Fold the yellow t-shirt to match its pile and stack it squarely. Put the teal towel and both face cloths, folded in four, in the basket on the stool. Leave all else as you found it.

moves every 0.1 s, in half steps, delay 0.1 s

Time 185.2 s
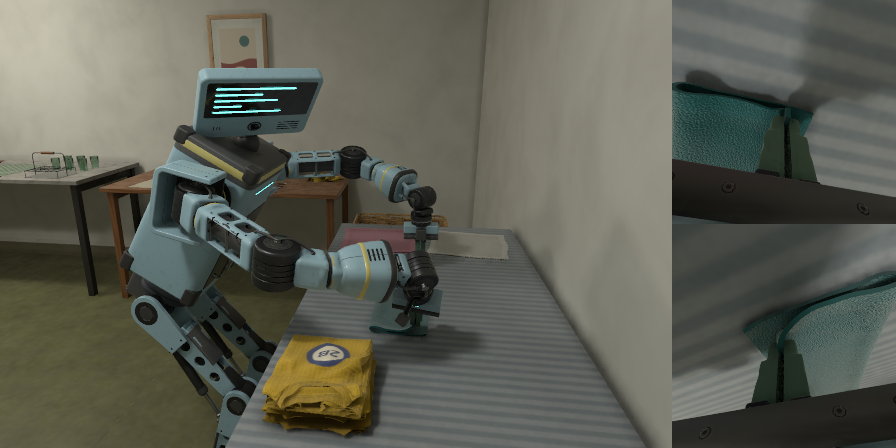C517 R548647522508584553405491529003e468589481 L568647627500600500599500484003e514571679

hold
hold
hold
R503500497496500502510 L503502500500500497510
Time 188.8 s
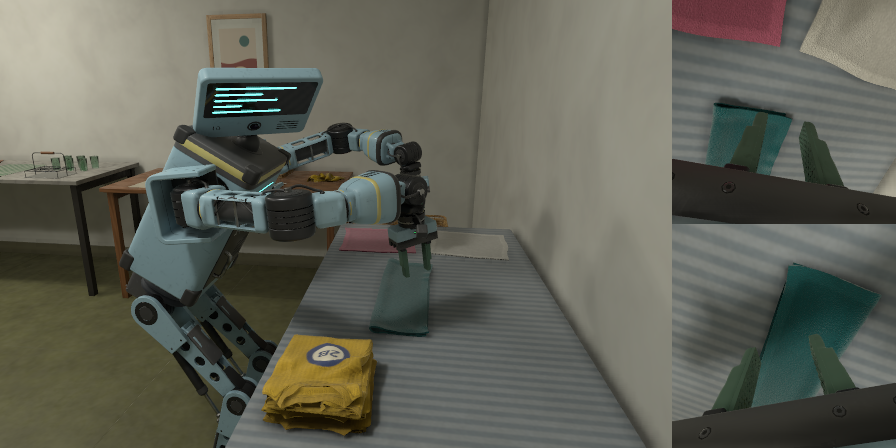C517 R549616532515599507408516465050e475565488 L566611647516599500597484484034e503551702

L486466558506498503500
L484466561506500503500
L482466566507500504504
L484466570507500504500
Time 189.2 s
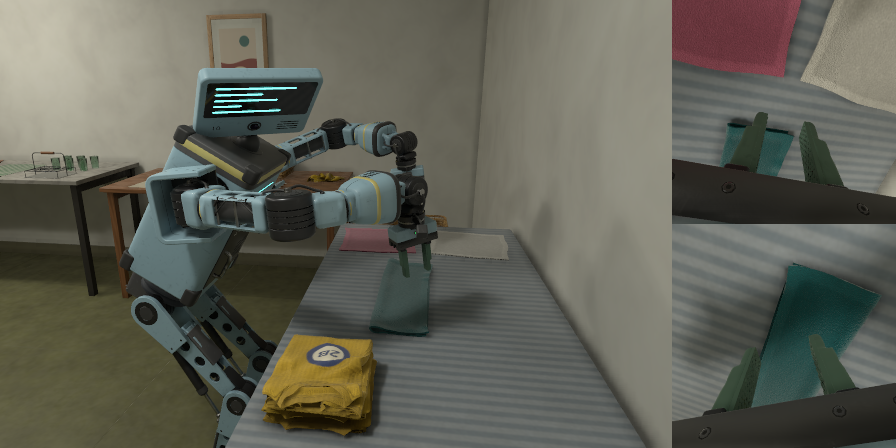C517 R549616532515599507408516465050e475565488 L563603661514599505598487484036e497548710

L484466573507498504504
L483468574507498504500
L481470576507500504500
L481470578509500503500e466494534
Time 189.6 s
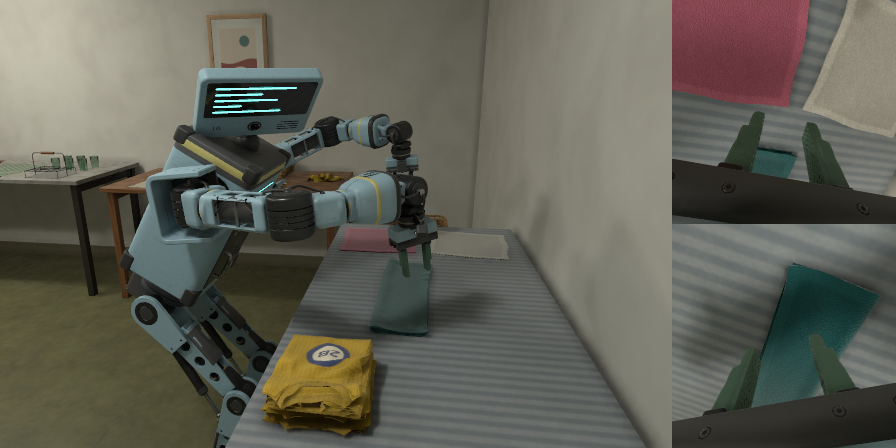C517 R549616532515599507408516465050e475565488 L559595679511599511598491484040e491547718

L481472581509500503505e464494532
L481474581506500503500
L481474581506498503503e471516533
L481476581507498504500e475520529
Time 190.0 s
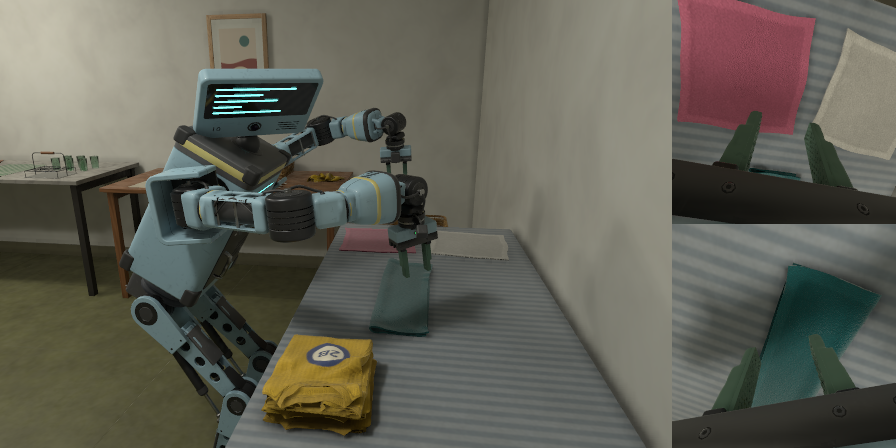C517 R549616532515599507408516465050e475565488 L555590695510598515598493484048e483548725

L481478581507500504503e473512526
L481478581507500501500
L481478581507498501503
L483482580506498503500
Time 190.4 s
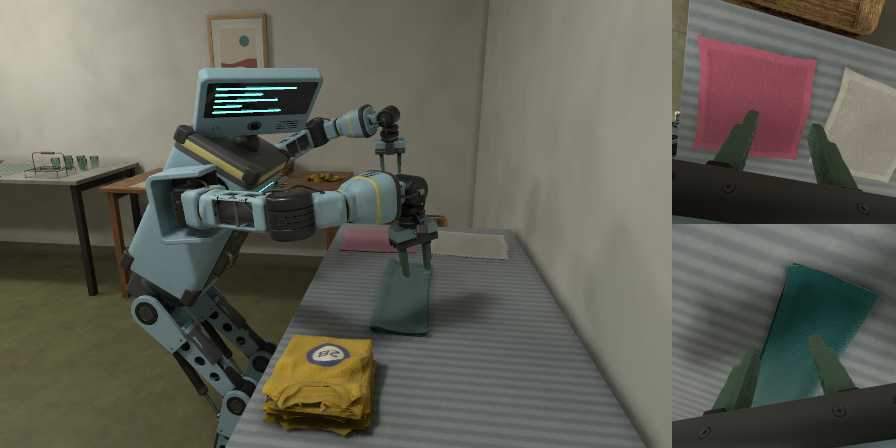C517 R549616532515599507408516465050e475565488 L551585713508598520599495484054e477550731

L484482576506500503500
L484484573506500503500
L484486570506500503505
L487488567506500503500
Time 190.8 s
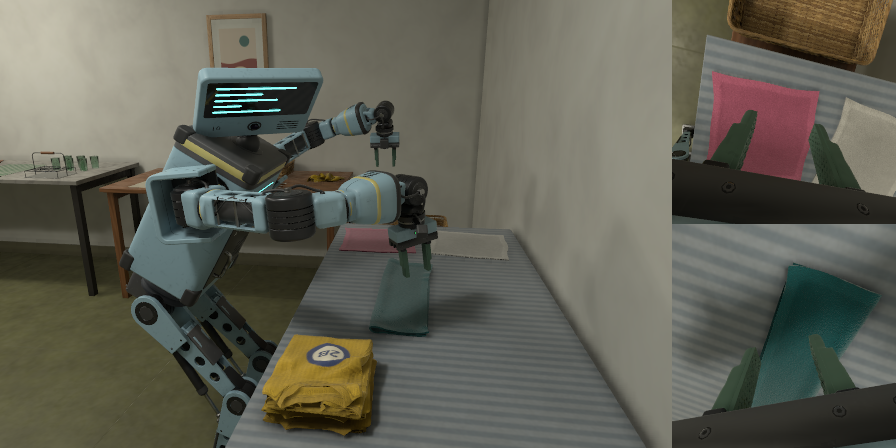C517 R549616532515599507408516465050e475565488 L548581729506597523599498484059e473552734

L487488564506500503500
L488490557506500503500
L489494550504498501500
L494496530
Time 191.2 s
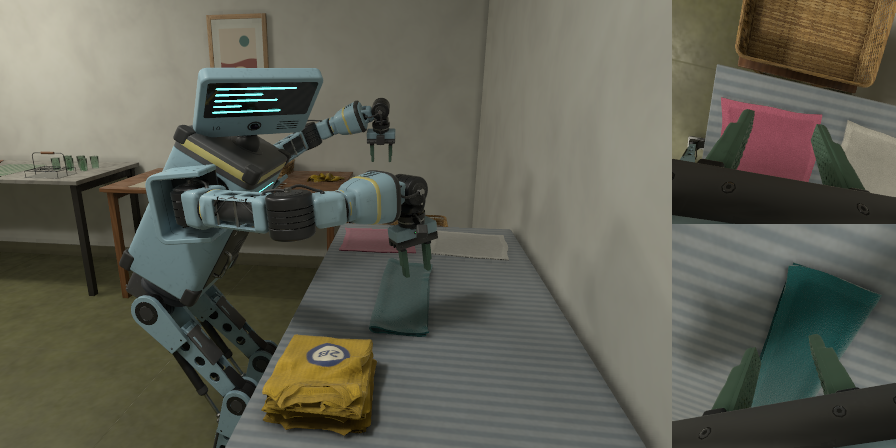C517 R549616532515599507408516465050e475565488 L545579742504596526599500484059e471554736

hold
L500500500
hold
R497500500500498500500 L500502497500502500503
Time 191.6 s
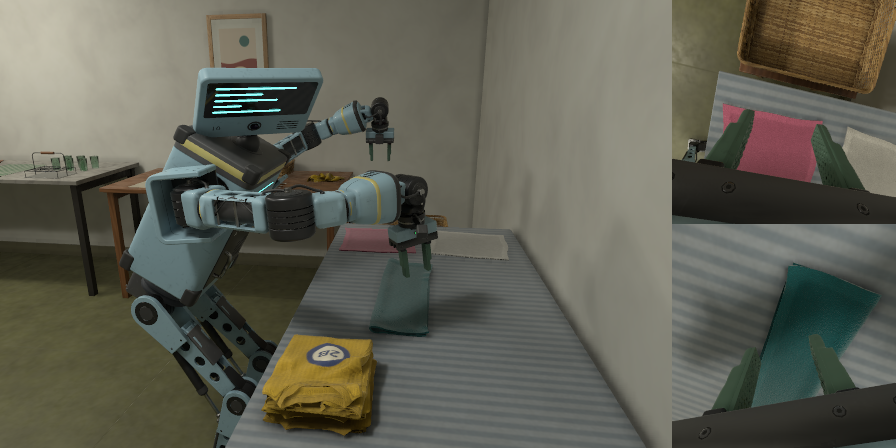C517 R549616532515599507408516465050e475565488 L545579743504596527599500484059e470554736

R493498496499492501500 L504506479500506500500
R487496491499486501500 L507510457499510501500
R483496486499484501500 L508514445497512503500
R481496485499482501497 L507514440496514502500
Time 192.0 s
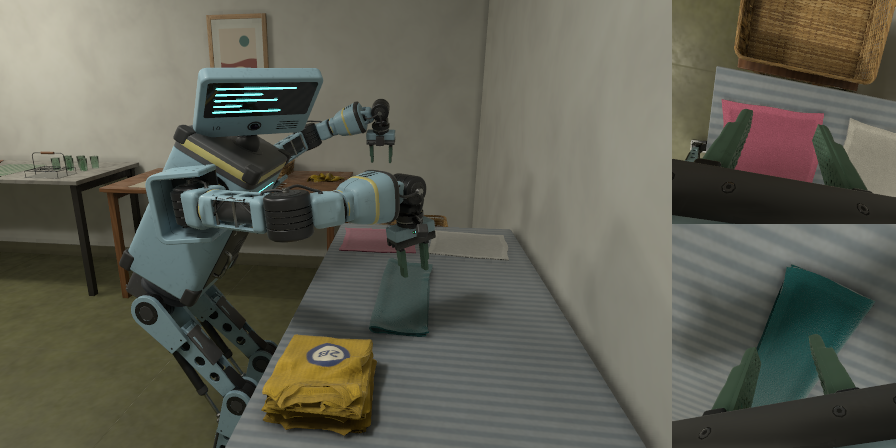C517 R546616530513599507412515455050e474565486 L546582734505597525597501477062e471554736

R480494487497480503497 L508516439496514502500
R480494487496480502500e484488485 L508518436496514502500
R480494487496478502500 L508518433496516502503
R477494484497478503500 L508518430496518504500
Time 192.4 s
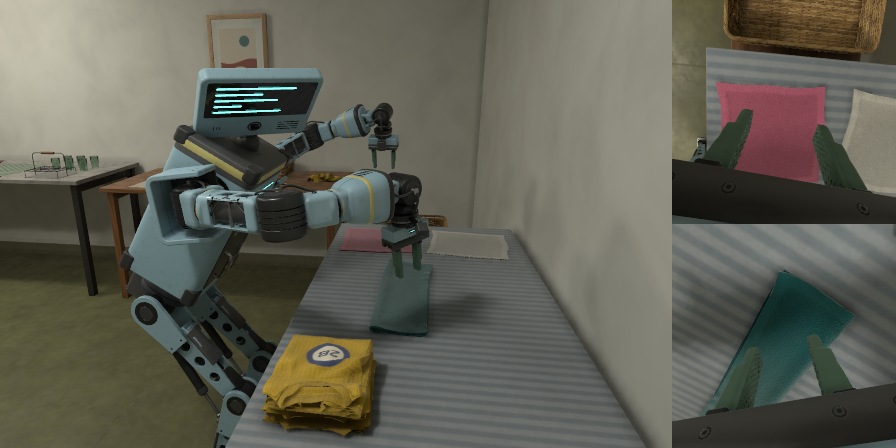C517 R542615528511599506419513443047e471564483 L547585722507597522594501467065e474554734

R477492484497478503500 L509518426494518503500
R477494484497476503500 L507520425496518502500
R475494485497474503500 L506522423496518502500
R475494485497474503497 L506522421494520503503
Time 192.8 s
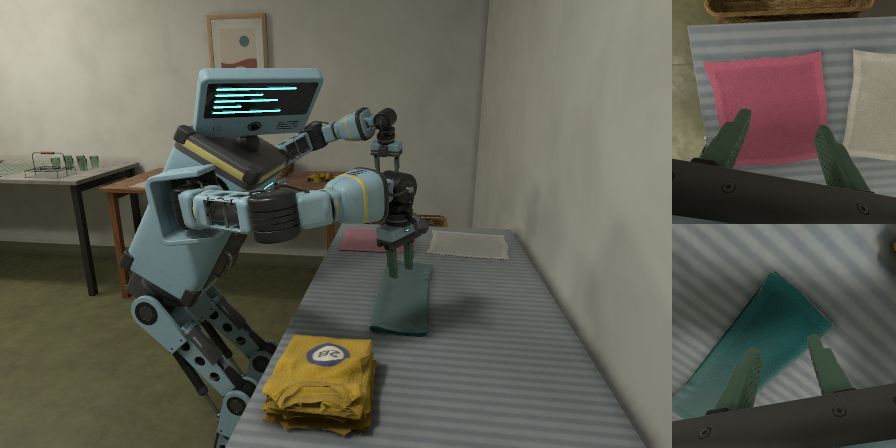C517 R537613524508599506430510429047e467563479 L549590705507598519589502454065e478554731

R477494484497474503500 L507522419494520503500
R475494485497474503500 L507524416494520503500
R475492485496474504500 L507524416494520503500e529488472
R474492487494472503500 L506522415494522503503e532490469
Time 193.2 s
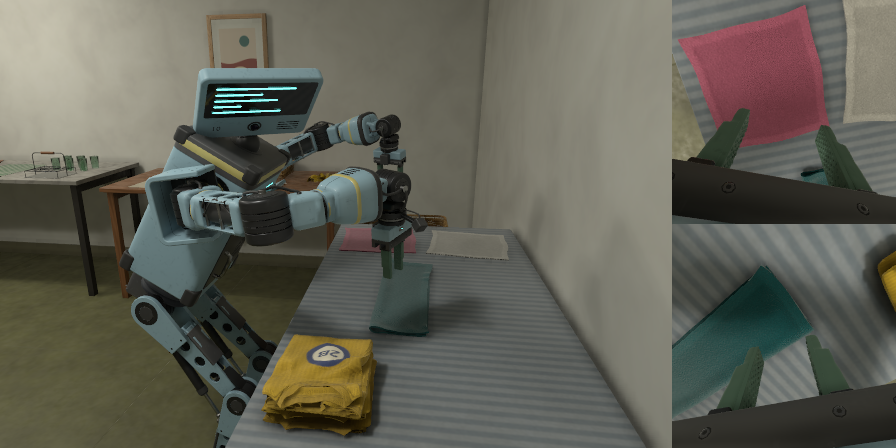C517 R531612521505600505446507416044e464563476 L550595687507599514581502441068e485552726

R474492487496472502500 L506522415494522503500e533496468
R474494487497472503497 L504524414494522503500
R477494489496470504500 L504524414497522503500
R476494491496470504500 L504524414497524503503
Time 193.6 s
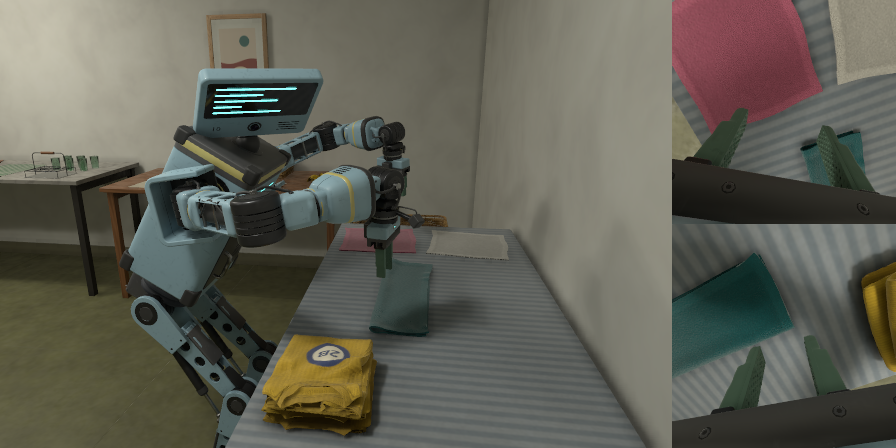C517 R526610518502600502466503406041e461563474 L551600668507599509570502428071e493552718

R476494491497472503500 L503524415497524503500
R476494494497472503500e486492492 L502522416497524503500e532494454
R476494494497470503500e486488492 L502520416497524503500
R477494495499468501497e483494489 L502520416497524503504
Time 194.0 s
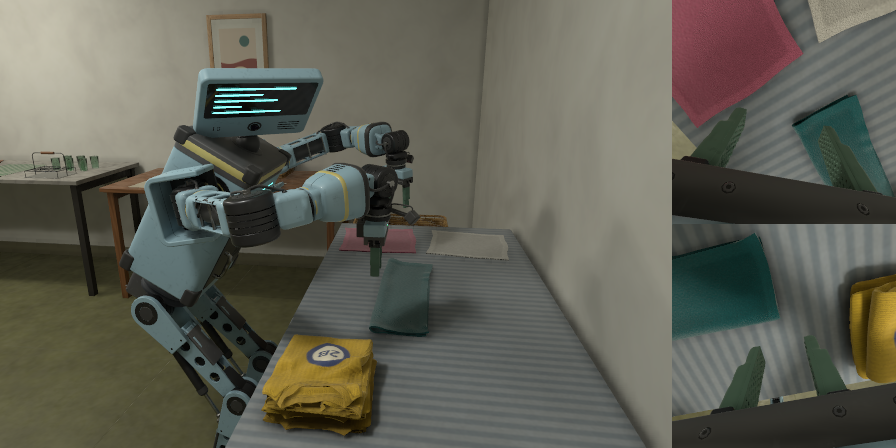C517 R521609517500600500487500401041e458562472 L552605649506600506555502417074e500551707

R477494495500466500500e485504489 L500522415497524503500
R479494496500466500500e487504491 L499520417497522503500
R479494496500468500500e484498491 L497520418497524503500
R479496496500468500500 L497524421497524503503
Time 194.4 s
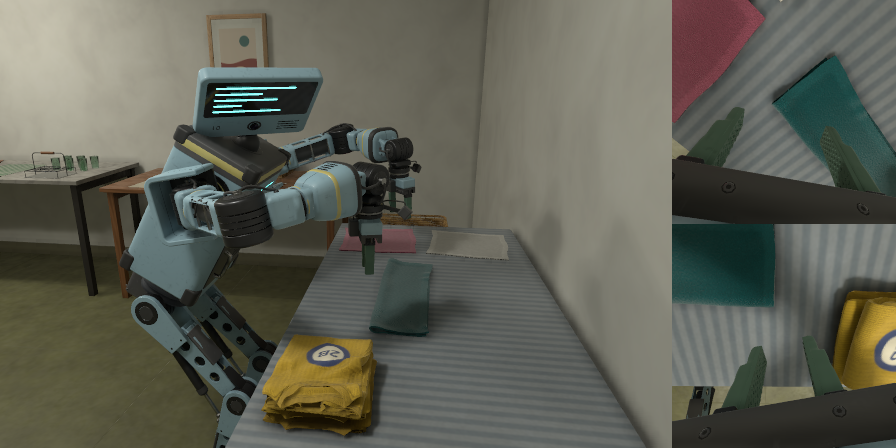C517 R516608516500600500513500401038e454562470 L551610631504600504539502408078e507552694

R480494498500470500500 L497522421497522503500
R480494498500470500500 L497522421497522503500
R481496496500470500500 L496524422499522501500
R483496498500470500500 L496524425499522501504
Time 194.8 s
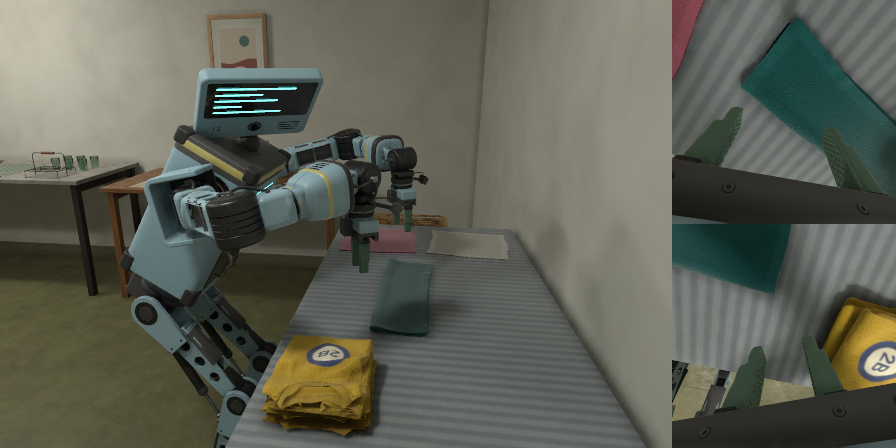C517 R511606515500600500536500407038e451562468 L550615614502600502523501403081e512556681

R483494498500470500500 L496526428497520503500
R483496498500472500500 L496528431497520503500
R484496499499474501500 L496528431499520501500
R487496499499474501497 L496528434500518500500
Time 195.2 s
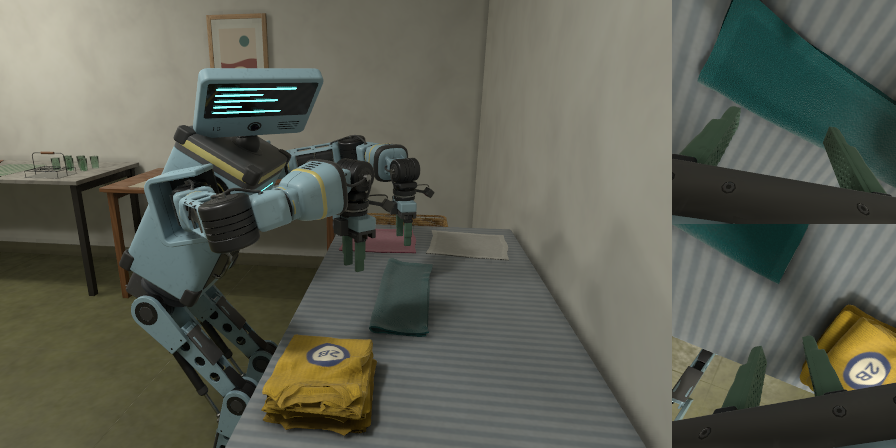C517 R508605515500600500555500416038e449563466 L549621598500600500507500400085e514560667

R487496499500476500500 L497530436500516500500
R487496499500476500500 L495532441500514500500
R487496499500478500500 L494534442500512500500
R489496500500480500500 L494536445499512499500e495518446
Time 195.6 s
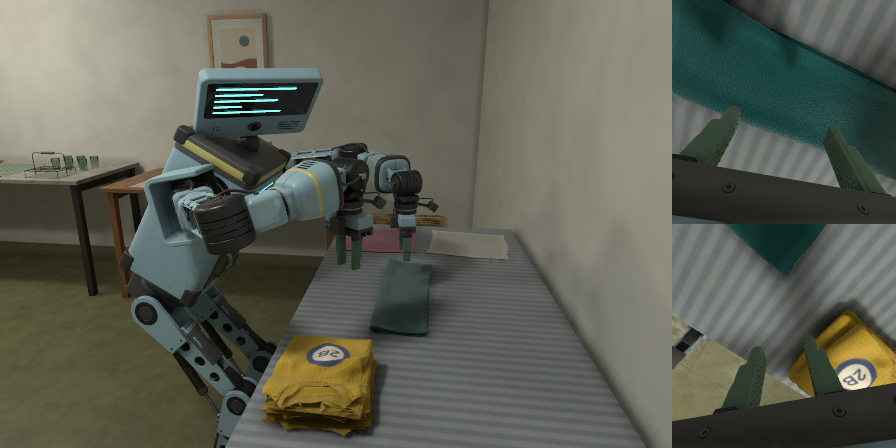C517 R505604514500600500569500428036e447563465 L548628585500600501496501400085e514565654

R489498500501480501500 L496536449499512499500e493514449
R492498500500482500500 L496530458500510500500e492520456
R494498500500490500500 L498518473500506500500e494514475
hold
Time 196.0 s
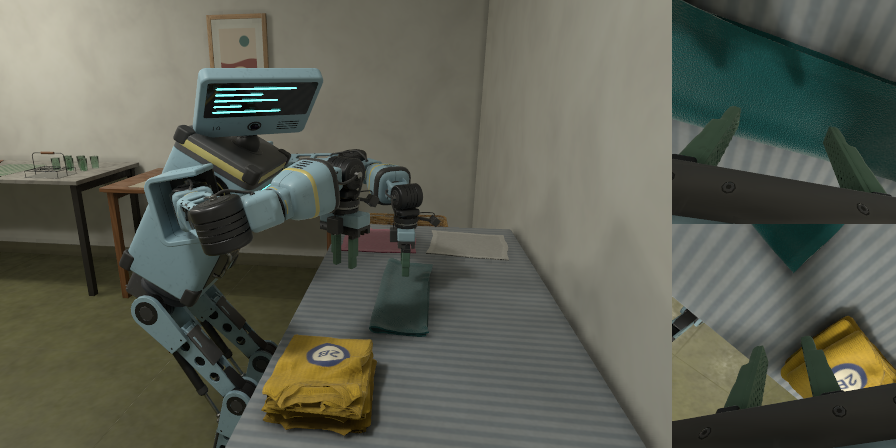C517 R503604514500600500578500437035e445563465 L547634575500600500489500401085e513569644

R500500500
R500500500500500500500
L500502500
L499512499
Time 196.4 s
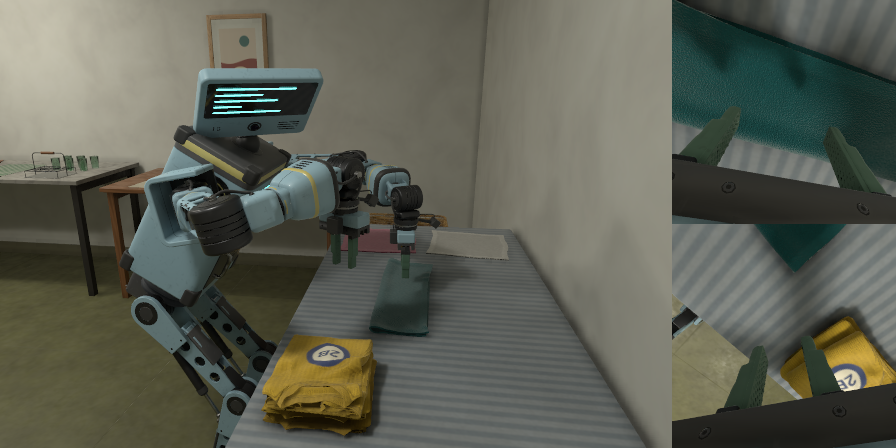C517 R503604514500600500578500437035e445563465 L547634575500600500489500401085e513569644

L499526499
L499536499
L499542499
L497542497
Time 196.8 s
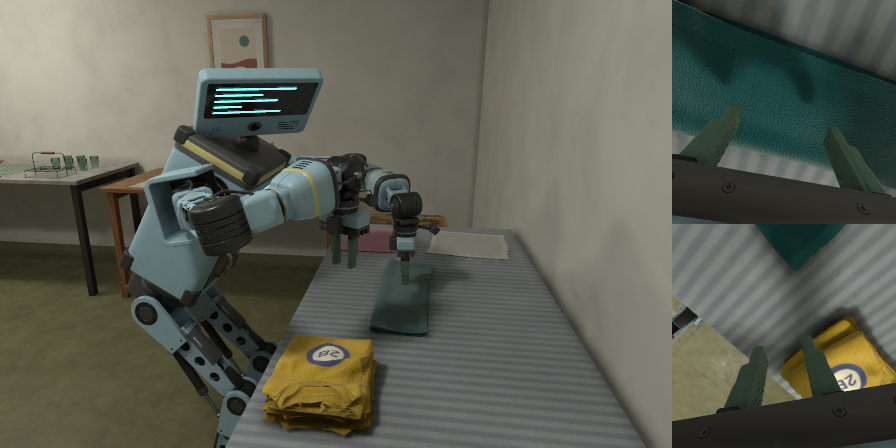C517 R503604514500600500578500437035e445563465 L547641575500600500489500401085e513573644

L497540497
L497538497
L499532499
L500518500
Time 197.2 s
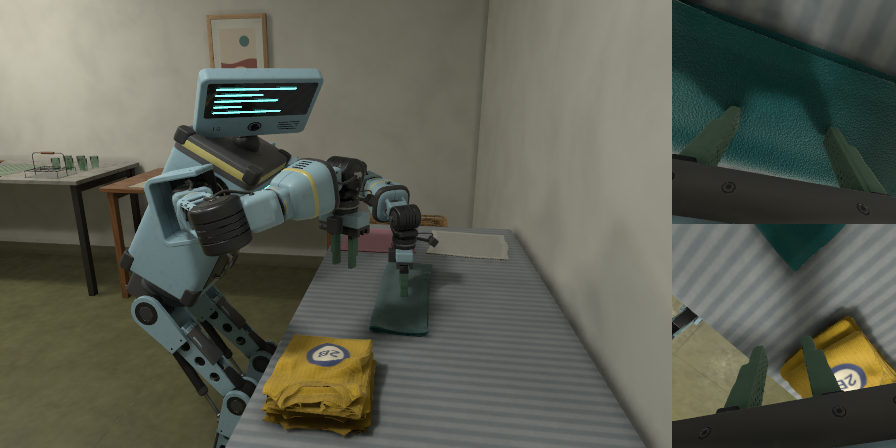C517 R503604514500600500578500437035e445563465 L546649575500600500489500401085e512577642

hold
L500500500
L500502500
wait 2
L500502500
L500504500
hold
L500504500
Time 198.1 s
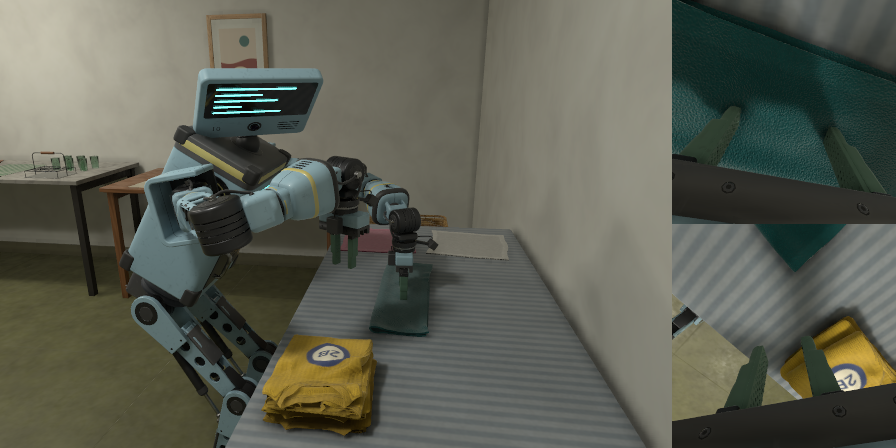C517 R503604514500600500578500437035e445563465 L546650575500600500489500401085e512578642

hold
hold
L500504500500500500493
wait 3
L500502500500500500492
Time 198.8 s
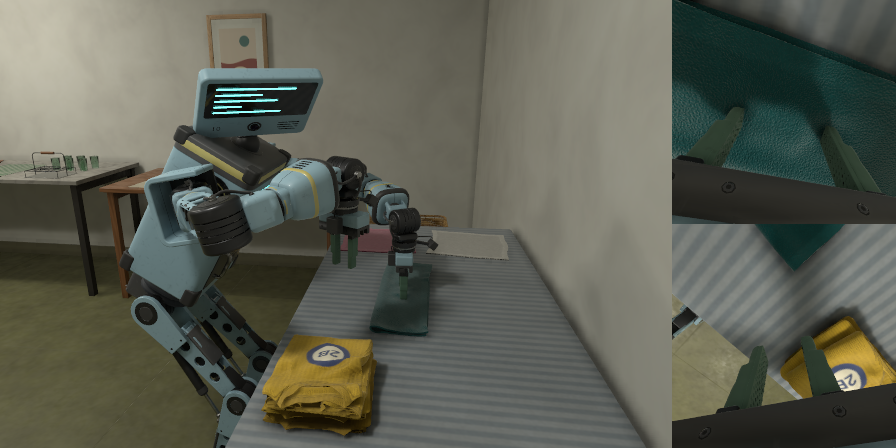C517 R503604514500600500578500437035e445563465 L546650575500600500489500401078e512578642

hold
hold
hold
L500504500500500500492
hold
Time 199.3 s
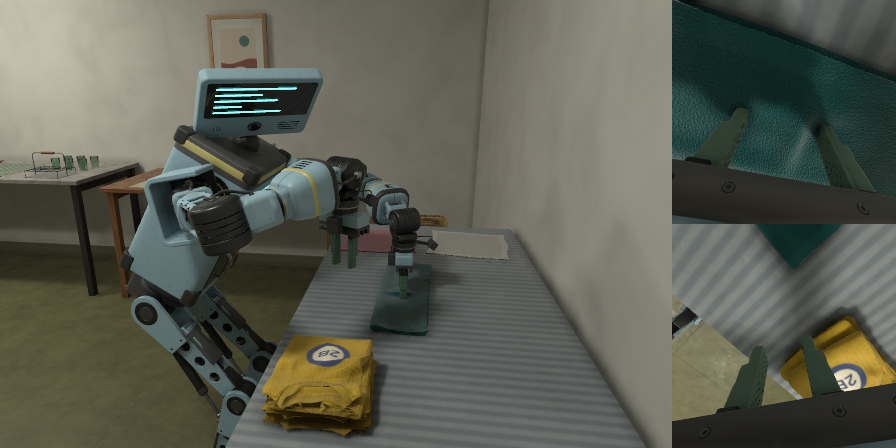C517 R503604514500600500578500437035e445563465 L546650575500600500489500401064e512578642

hold
hold
L500502500500500500493
hold
hold
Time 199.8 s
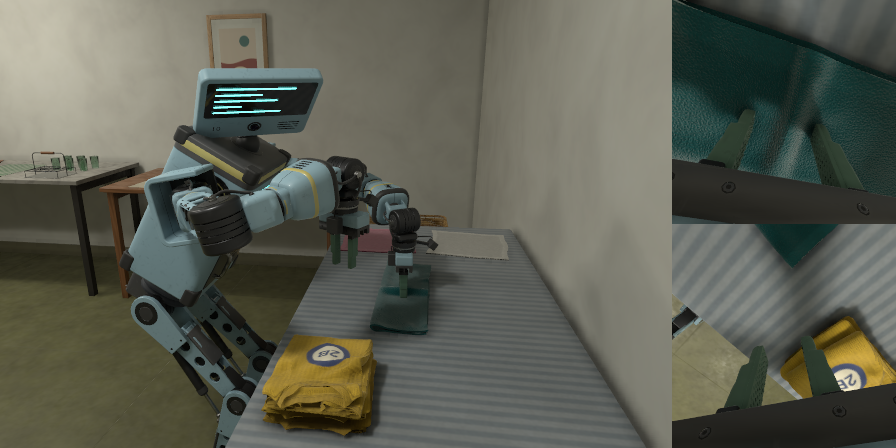C517 R503604514500600500578500437035e445563465 L546650575500600500489500401057e512578642

hold
L500504500500500500492
hold
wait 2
L501502501500500500493
